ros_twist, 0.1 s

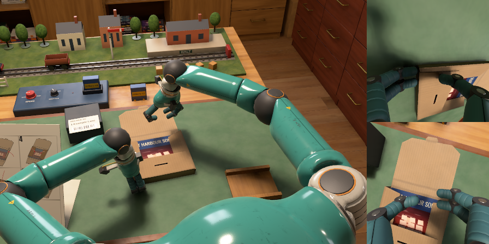R 710 -70 80, 32 13 -94, 19 -98 -7, 31, tips 0 -25 130, 12 23 130, -12 23 130. L 536 66 16, 25 -22 -94, 96 -5 27, 37, tips 0 28 129, 12 -26 130, -12 -26 130. Base. Camera -267 215 920, 71 -27 -65, -35 -94 0

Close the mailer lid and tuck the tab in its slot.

right_twist: {linear: {x: -0.003, y: -0.026, z: -0.002}, angular: {x: 0.04, y: 0.02, z: -0.09}}
right_gripper: {position: 0.030}
right_thumb: {thumb_x: 0.000, thumb_y: 0.000, thumb_z: 0.000}
right_index: {index_x: 0.000, index_y: 0.000, index_z: 0.000}
right_middle: {middle_x: 0.000, middle_y: 0.000, middle_z: 0.000}
left_twist: {linear: {x: 0.009, y: -0.015, z: 0.000}, angular: {x: 0.02, y: -0.03, z: -0.08}}
left_gripper: {position: 0.037}
left_thumb: {thumb_x: 0.000, thumb_y: -0.029, thumb_z: -0.020}
left_index: {index_x: 0.000, index_y: 0.017, index_z: -0.004}
left_middle: {middle_x: 0.000, middle_y: 0.013, middle_z: -0.006}
cmd_vel: {linear: {x: -0.005, y: -0.016}, angular: {z: 0.05}}
